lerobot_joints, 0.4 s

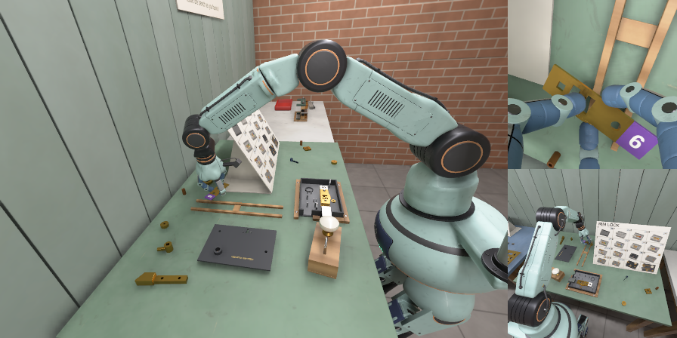R joints -5 44 70 -21 61 -58, 605 -20 76, 0 -30 -95, 28 92 -28, 23, tips 0 -15 143, 19 7 146, -21 8 146. Torso joints 274. Base. Camera 317 599 524, 21 -85 -49, -98 -21 -6
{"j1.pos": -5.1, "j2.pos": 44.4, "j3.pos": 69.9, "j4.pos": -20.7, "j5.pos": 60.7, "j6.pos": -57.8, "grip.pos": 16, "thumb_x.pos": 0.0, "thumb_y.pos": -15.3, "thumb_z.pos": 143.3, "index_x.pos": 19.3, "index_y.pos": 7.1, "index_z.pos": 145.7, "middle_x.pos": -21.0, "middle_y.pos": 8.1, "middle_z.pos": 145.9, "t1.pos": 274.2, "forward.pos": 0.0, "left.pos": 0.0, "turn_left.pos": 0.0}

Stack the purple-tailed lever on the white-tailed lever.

{"j1.pos": -0.6, "j2.pos": 32.8, "j3.pos": 90.9, "j4.pos": -12.9, "j5.pos": 49.8, "j6.pos": -31.3, "grip.pos": 6, "thumb_x.pos": 0.0, "thumb_y.pos": -15.7, "thumb_z.pos": 143.5, "index_x.pos": 9.1, "index_y.pos": 5.2, "index_z.pos": 142.1, "middle_x.pos": -11.2, "middle_y.pos": 6.3, "middle_z.pos": 142.0, "t1.pos": 274.2, "forward.pos": -0.2, "left.pos": 0.1, "turn_left.pos": 0.0}
